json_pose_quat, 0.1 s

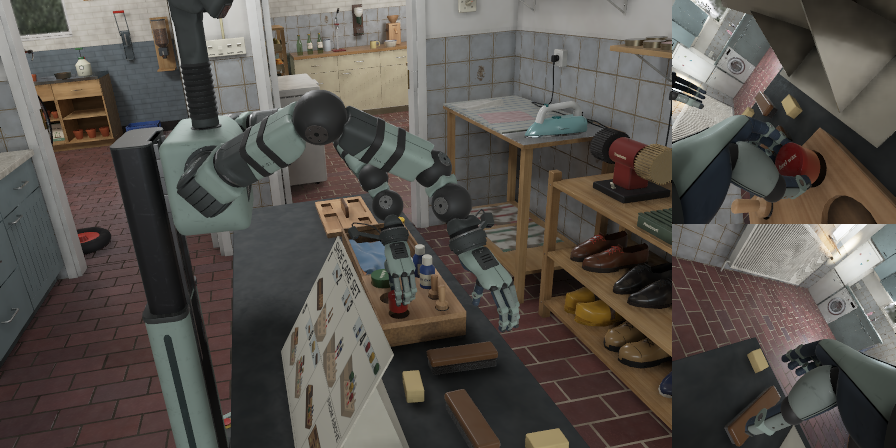R 563 -470 198, 0 0 -100, 40 -92 0, 76, tips 13 -5 105, 18 84 105, 3 84 105, -11 84 102. L 438 -231 109, 0 0 -100, -9 100 0, 37, tips 13 -14 104, 18 -64 105, 3 -64 105, -11 -58 103. Base. Camera 251 -1259 728, 6 92 -39, 99 -10 -8
{"right": {"position": [0.563, -0.470, 0.198], "rotation": [0.002, -0.979, -0.202, -0.001], "gripper": 0.076, "thumb": [0.013, -0.005, 0.105], "index": [0.018, 0.084, 0.105], "middle": [0.003, 0.084, 0.105], "ring": [-0.011, 0.084, 0.102]}, "left": {"position": [0.438, -0.231, 0.109], "rotation": [0.001, 0.044, -0.999, 0.001], "gripper": 0.037, "thumb": [0.013, -0.014, 0.104], "index": [0.018, -0.064, 0.105], "middle": [0.003, -0.064, 0.105], "ring": [-0.011, -0.058, 0.103]}, "base": [0.000, 0.000, 0.000]}

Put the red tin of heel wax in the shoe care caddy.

{"right": {"rotation": [0.001, -0.979, -0.202, 0.000]}, "left": {"position": [0.438, -0.232, 0.103], "gripper": 0.022, "thumb": [0.013, -0.028, 0.101], "index": [0.017, -0.056, 0.105], "middle": [0.004, -0.058, 0.104]}}
